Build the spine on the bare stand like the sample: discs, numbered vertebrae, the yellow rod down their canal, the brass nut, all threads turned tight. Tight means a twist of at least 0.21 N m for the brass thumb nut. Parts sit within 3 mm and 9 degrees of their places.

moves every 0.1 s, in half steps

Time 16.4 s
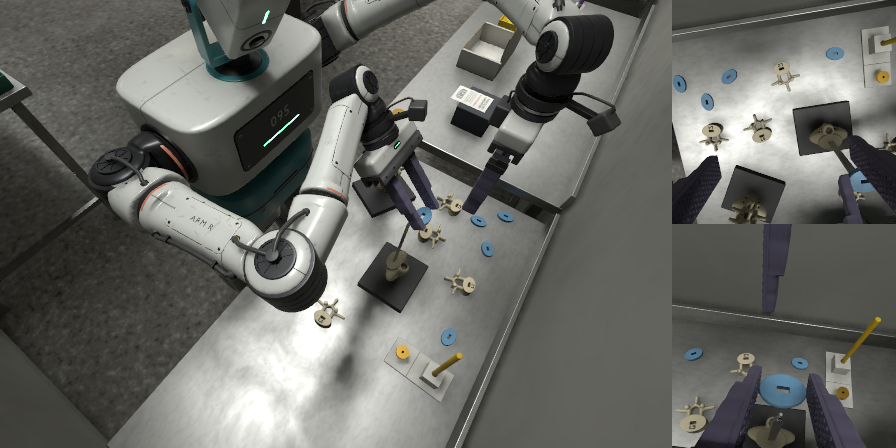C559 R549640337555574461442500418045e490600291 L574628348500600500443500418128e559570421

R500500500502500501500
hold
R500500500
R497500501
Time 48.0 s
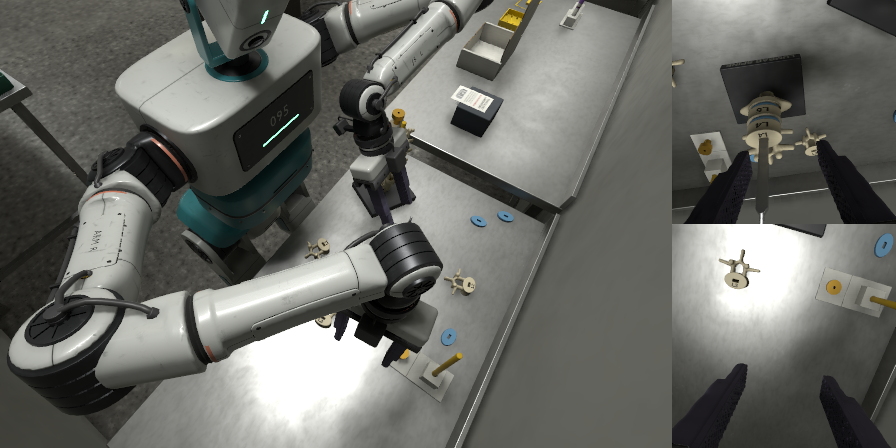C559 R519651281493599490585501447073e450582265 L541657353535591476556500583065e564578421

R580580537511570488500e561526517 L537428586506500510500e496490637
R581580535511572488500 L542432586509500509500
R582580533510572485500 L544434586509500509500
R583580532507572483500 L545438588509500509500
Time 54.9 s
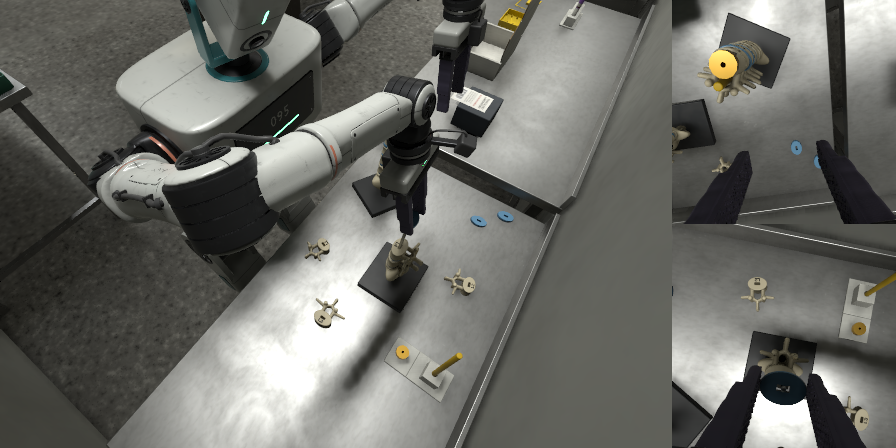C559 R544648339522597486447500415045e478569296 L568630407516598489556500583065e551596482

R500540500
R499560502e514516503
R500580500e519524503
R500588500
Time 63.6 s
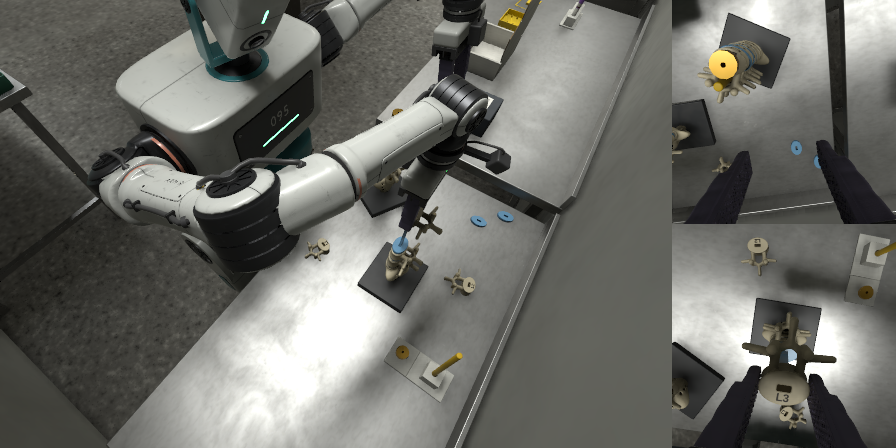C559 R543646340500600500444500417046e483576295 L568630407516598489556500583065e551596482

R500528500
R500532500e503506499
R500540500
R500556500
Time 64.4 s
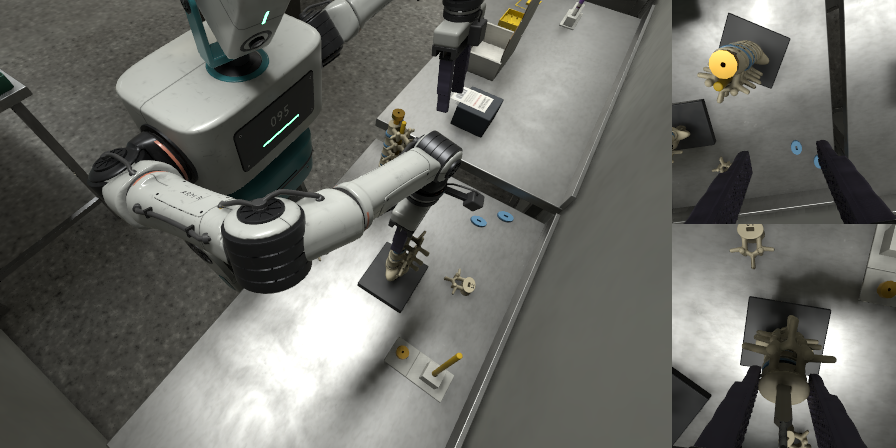C559 R543670340500600500444500417046e486585293 L568630407516598489556500583065e551596482

R500526500
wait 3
R500500500500500500516
hold
hold
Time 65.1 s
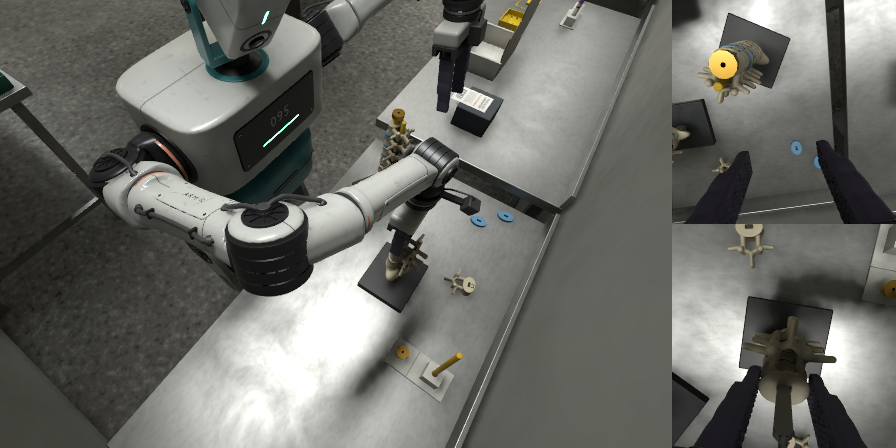C559 R543672340500600500444500417046e487587293 L568630407516598489556500583065e551596482

hold
hold
hold
R500486500 L506512497498500499494
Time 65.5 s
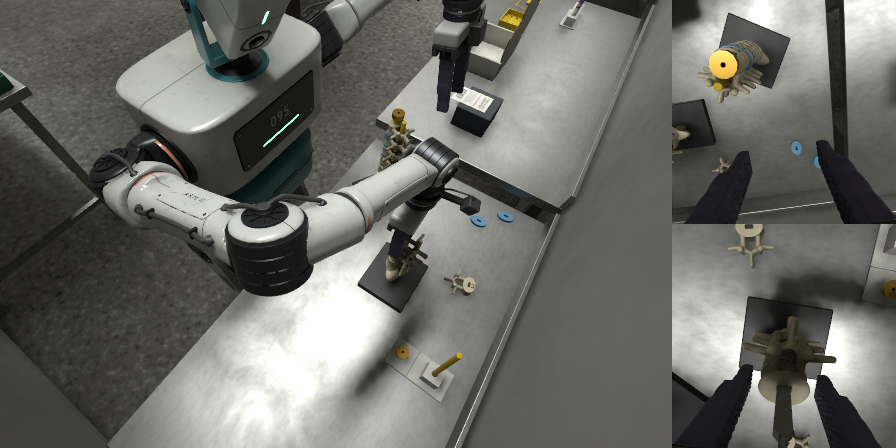C559 R543672340500600500444500417062e487587293 L568630407516598489556500583065e551596482

R500460500 L519534490497500496500
R500432500 L532560483496500495500
R500410500 L545580476495498493500
R500396500 L551592473494498490500
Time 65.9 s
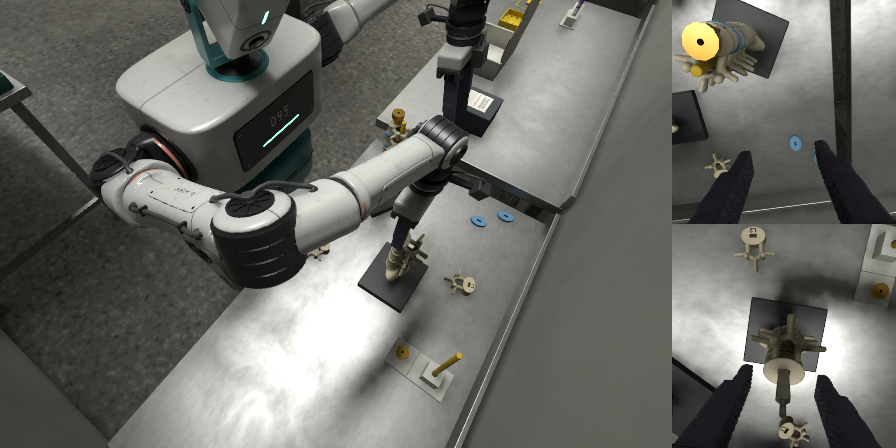C559 R543661340500600500444500417062e484581293 L573640404519597487556500583062e551601483

R500390500 L555600471492498489500
R493390492 L557604470492498489500
R481398481 L557604470492498489500e509514491
R458424459 L556604469492498489500e514510487
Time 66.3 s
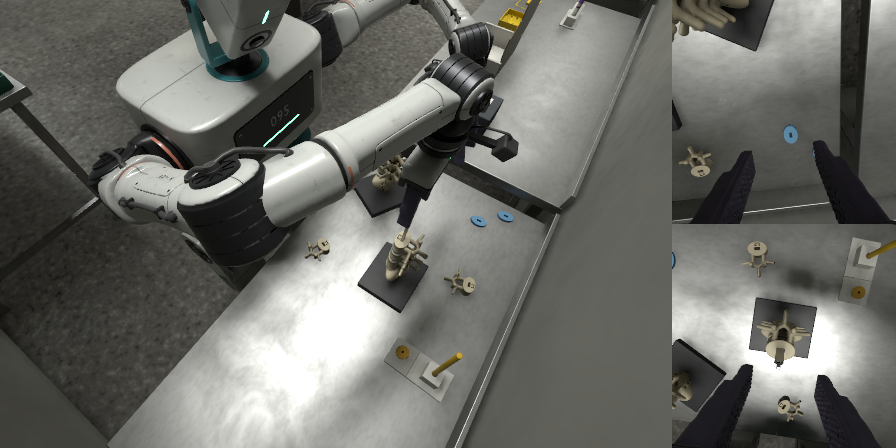C559 R541637339500600500444500417062e479571294 L585663398526595483555500584059e553605482

R434460437 L557602470492498489500e520510477
R422486421 L558602468492498489500
R417498418e414500428 L558602468492498489500
R414502419 L552596471494498490500
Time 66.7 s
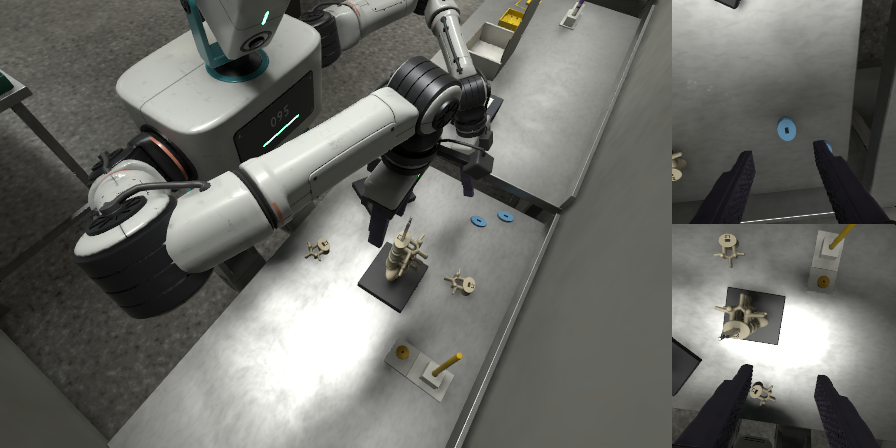C559 R524629322501600500444501417062e462569280 L600689390534592479553500585059e559608475

R412504418 L547586476494498490500
R413504416 L539570478493498492500
R415504417 L529554484
R415504417 L519534490497500496500
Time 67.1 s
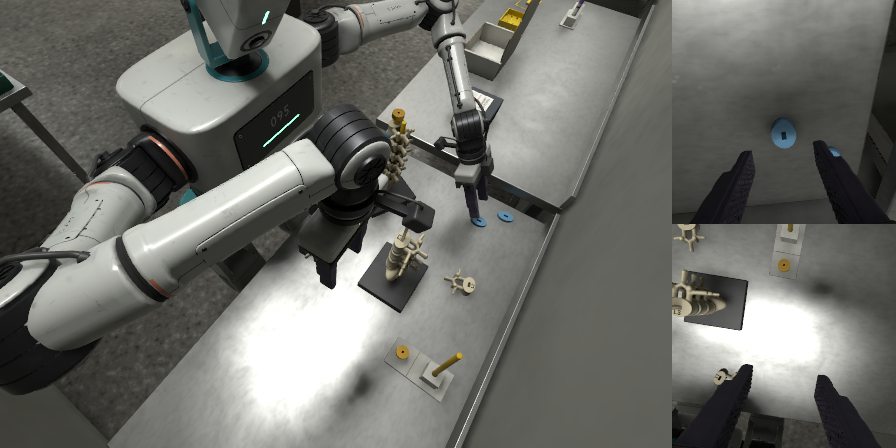C559 R505629305501600501444501417062e441574267 L608705385539589476552500585059e564612467

R415506417e401532469 L510514494
R417506418
R417504418 L500498500
R421504423
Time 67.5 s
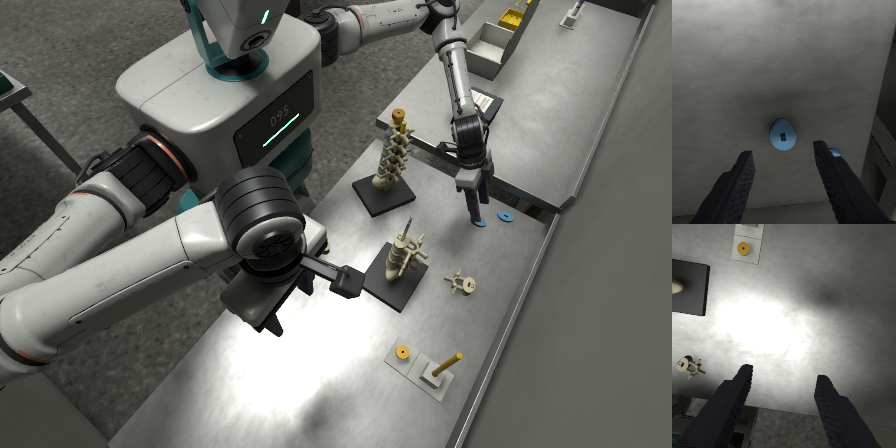C559 R489630289501600501444501417062e418583261 L609707385539589475552500585059e564613466

R432504433
R444502444
R458502456
R472502471
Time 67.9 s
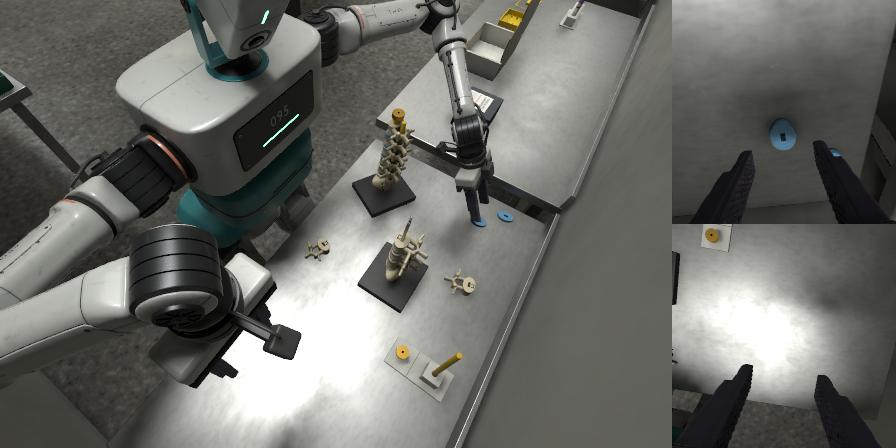C559 R474630274501600501444501417062e405592261 L609706385540588475552500585059e564613466

hold
hold
hold
R500500500
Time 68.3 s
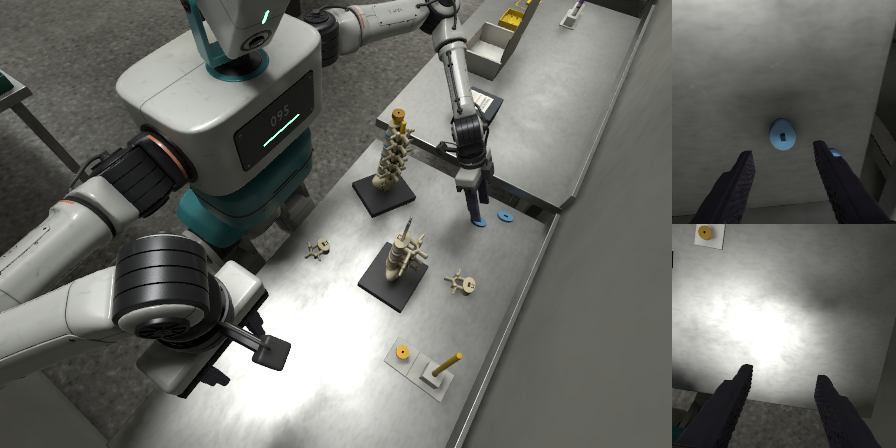C559 R472631273500600500444500417062e404592261 L609707385540588475552500585059e564613466

L501504498
L510526494
L517548489
L517548489501500498500
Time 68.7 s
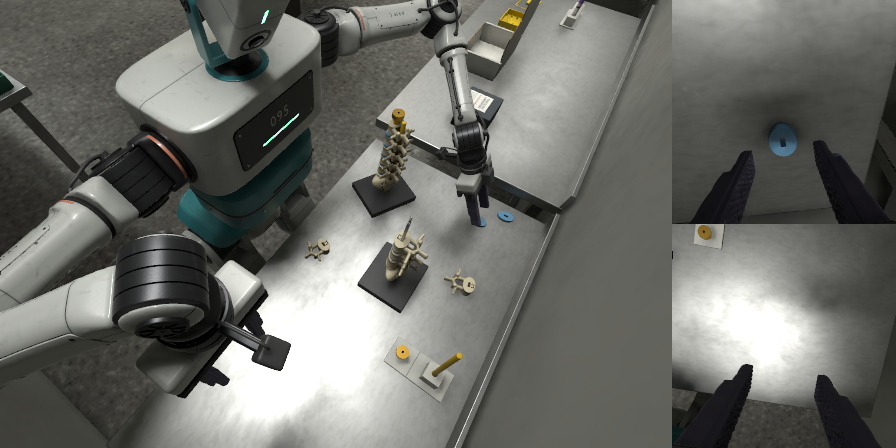C559 R472631273500600500444500417062e404592261 L611712383539589475552500585059e566615462

L514534492501500498466
L507518495
hold
hold
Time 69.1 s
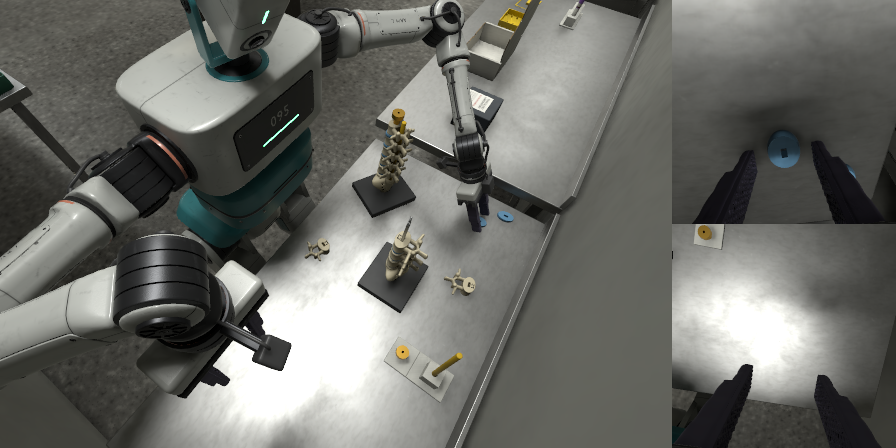C559 R472631273500600500444500417062e404592261 L613717382540588476552499585045e567617459

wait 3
L500500500500500500494
hold
hold
L500474500500498500500e499482506
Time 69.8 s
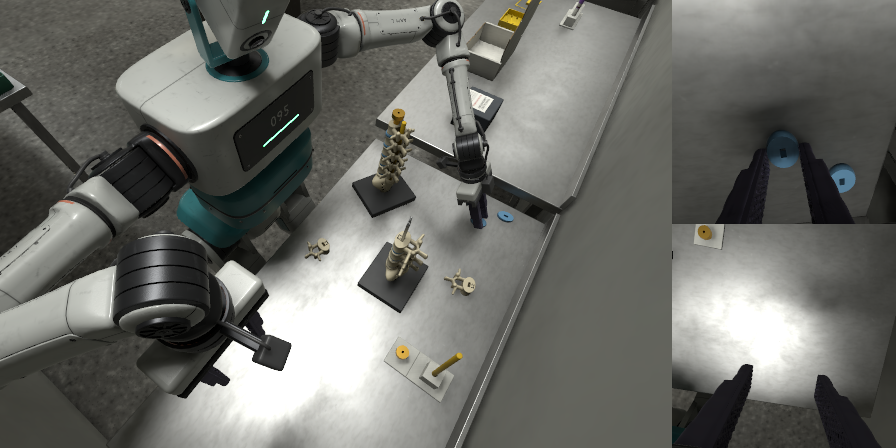C559 R472631273500600500444500417062e404592261 L613716382540588476552499585030e567617459

L498444499499494502500
L490420493502476508500
L483406486506460515500
L471398478509450525500
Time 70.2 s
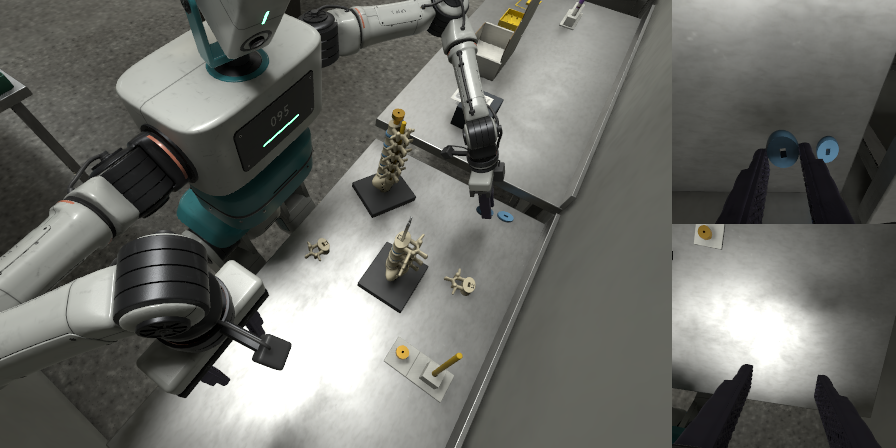C559 R472631273500600500444500417062e404592261 L611700381539591484537501593030e567610459

L461396472512446536500
L450398466508448543500e515448426
L440400460503450545500
L433402456499450536500
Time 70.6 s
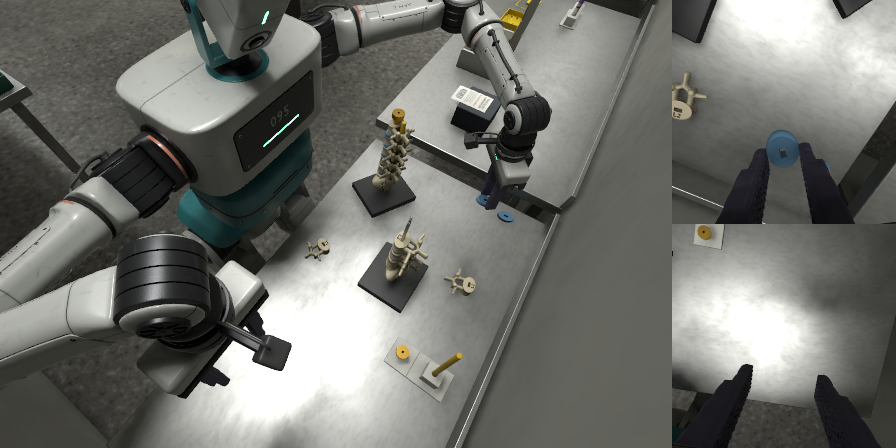C559 R472631273500600500444500417062e404592261 L599675372510600500493501600030e570600445

L427410454499450522500
L423420453502452505500
L418430453505452491500e491448459
L414440458510452478500e484436437
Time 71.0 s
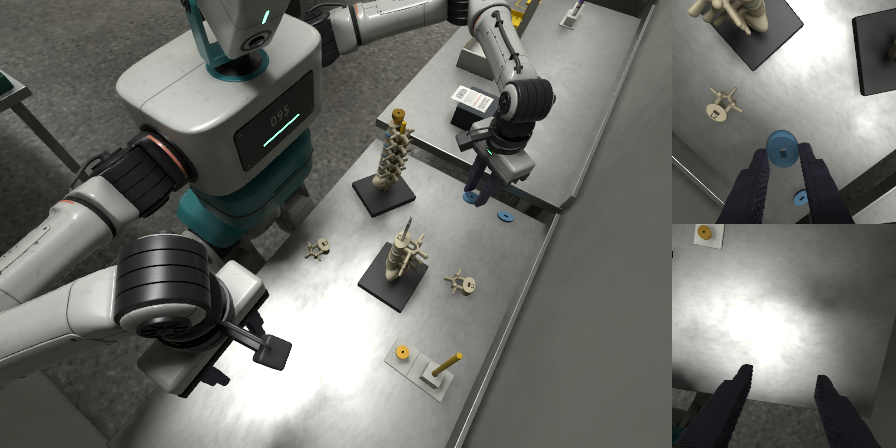C559 R472631273500600500444500417062e404592261 L583660363507600503461500592030e569590436

L412448461517454468500e475432409
L411450463523454467500e462436381
L413450464526456469500e448444369
L418454467522462476500e437446381
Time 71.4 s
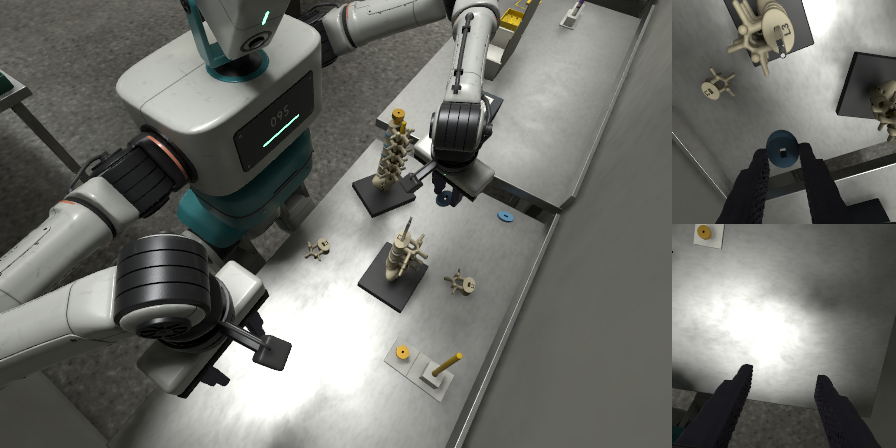C559 R472631273500600500444500417062e404592261 L564648355527593525432500574030e561576412

L427462472515468485500e432450408
L442472477508474493500e440460438
L457480483504480497500e455472462
L476488489e476484482
